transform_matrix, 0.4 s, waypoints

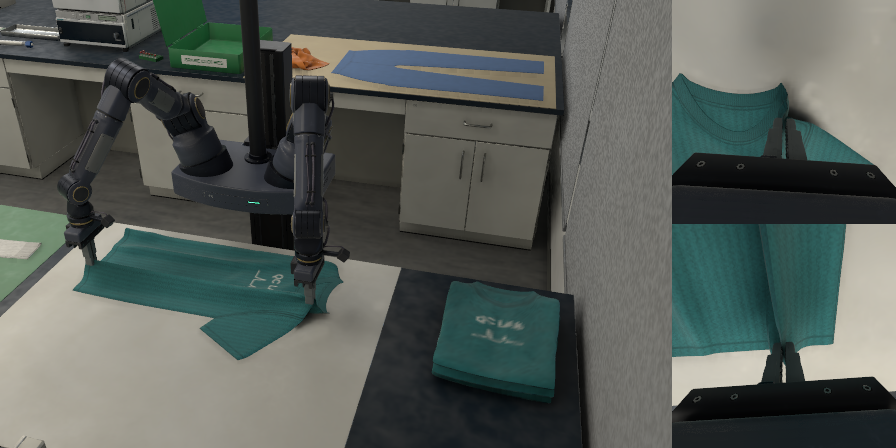R 497 -300 54, 0 0 -100, 100 0 0, 4. L 499 333 54, -1 1 -100, 100 0 -1, 4. Base. Camera 1796 743 1128, -82 -22 -53, -26 97 0
right matrix: 0.002 1.000 -0.002 0.497 1.000 -0.002 0.003 -0.300 0.003 -0.002 -1.000 0.054; gripper: 0.004
left matrix: 0.000 1.000 -0.006 0.499 1.000 0.000 0.006 0.333 0.006 -0.006 -1.000 0.054; gripper: 0.004
base: 0.000 0.000 0.000

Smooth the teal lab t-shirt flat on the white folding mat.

right matrix: 0.001 1.000 0.000 0.468 1.000 -0.001 -0.004 -0.300 -0.004 0.000 -1.000 0.085
left matrix: -0.002 1.000 0.010 0.469 1.000 0.002 -0.003 0.333 -0.003 0.010 -1.000 0.085
base: 0.001 0.000 -0.001
